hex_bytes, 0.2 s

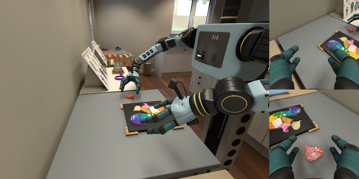R -31 362 804, -22 61 -76, -96 0 27, 89, tips 19 -53 131, 19 53 131, -19 53 131, -19 -52 131. L 66 266 372, -70 58 42, 51 0 86, 80, tips 19 48 131, 19 -48 131, -19 -48 131, -19 48 131. Base. Camera 422, 0 41 91, 100 -1 0

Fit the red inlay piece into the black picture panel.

8008008008008008003378008008008008008008008008008008008007FE7F67F480C80C7E948A800800800800800800800800800800800800800800800
